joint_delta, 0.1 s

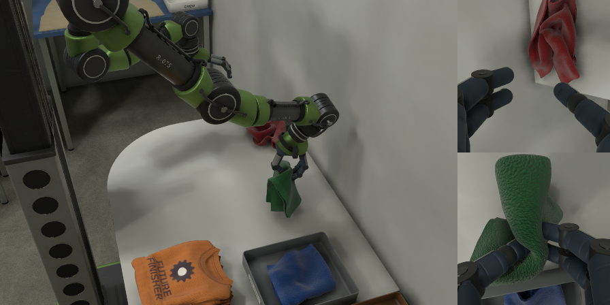R joints -8 33 40 12 -111 18, 559 -132 144, 0 0 -100, 99 -17 0, 4, tips 0 -9 142, 12 12 145, -12 12 145. L joints 22 -10 107 5 -90 -36, 488 306 224, 72 -20 -67, -65 17 -74, 39, tips 0 28 146, 12 -27 147, -12 -28 147. Torso joints 838. Base. Camera 61 -1103 1152, 23 72 -65, 95 -30 0

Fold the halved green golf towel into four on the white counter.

R482518465434502400496t500523486i500480490m500479490 L500500500500500500501t500500500i500500500m500501500
